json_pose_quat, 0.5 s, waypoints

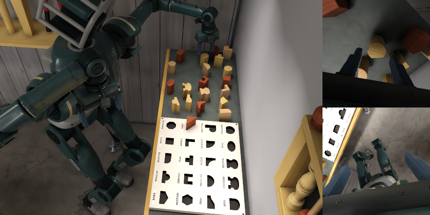R 290 -218 367, 0 0 -100, -35 -94 0, 110. L 298 571 96, 0 0 -100, 65 76 0, 56. Base. Camera 783 -690 1124, -34 58 -74, 86 51 1
{"right": {"position": [0.290, -0.218, 0.367], "rotation": [0.001, 0.984, -0.175, 0.000], "gripper": 0.110}, "left": {"position": [0.298, 0.571, 0.096], "rotation": [0.001, -0.346, -0.938, 0.002], "gripper": 0.056}, "base": [0.000, 0.000, 0.000]}

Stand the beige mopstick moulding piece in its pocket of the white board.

{"left": {"position": [0.298, 0.571, 0.049]}}
